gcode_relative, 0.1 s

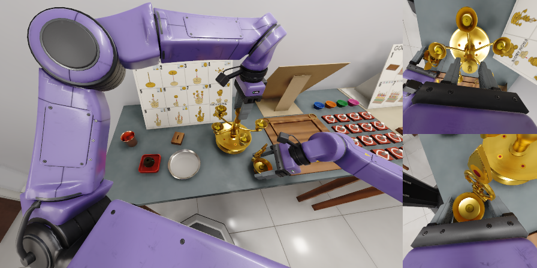R 393 -112 32, -10 64 -76, 99 16 0, 75. L 495 1 183, 0 0 -100, 90 44 0, 43. Base. Head 18 52. Camera 122 23 498, 59 19 -79, 31 -95 0

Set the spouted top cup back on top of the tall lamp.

T1 G91 G1 X0.5 Y0.1 Z7.0 A0.0 B0.0 C0.0 S65.3
T2 G91 G1 X0.0 Y0.0 Z0.0 A0.0 B0.0 C0.0 S3.1
